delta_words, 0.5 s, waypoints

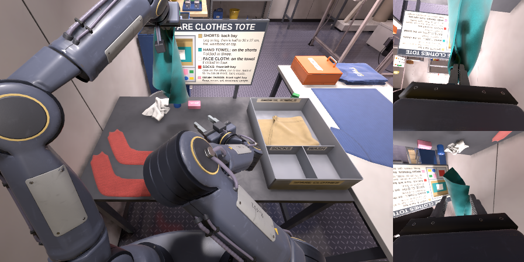R 28 482 467, -56 18 81, -82 0 -57, 55. L -100 198 626, 0 53 85, -100 0 0, 3. Base. Head 0 49. Camera 785, 0 75 66, 100 0 0

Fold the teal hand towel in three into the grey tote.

R right 15 down 13 away 10 tipaway 3 ccw 6 tipleft 3 L up 13 near 21 tipaway 0 close 2 E500499
